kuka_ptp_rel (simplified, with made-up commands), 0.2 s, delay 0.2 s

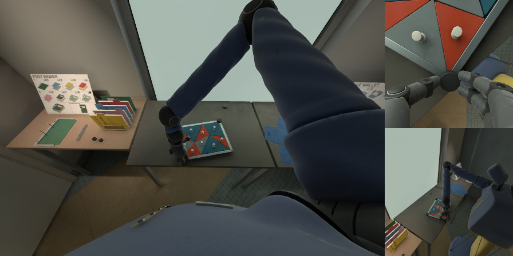R joints 100 7 -127 128 -55 -12 -10, 458 32 42, -1 0 -100, -83 -55 0, 32, tips 0 -28 176, 15 27 177, -15 27 177. Torso joints 741. Base. Camera 131 -11 769, 60 -6 -80, -11 -99 0

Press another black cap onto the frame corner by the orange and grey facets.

PTP_REL {A1 0.03, A2 0.01, A3 0.02, A4 0.08, A5 -0.02, A6 -0.02, A7 0.06}
GRIP(40.7)
SET_thumb({thumb_x 0.0, thumb_y -3.2, thumb_z 0.2})
SET_index({index_x 0.0, index_y 4.9, index_z 0.2})
SET_middle({middle_x 0.0, middle_y 4.7, middle_z 0.2})
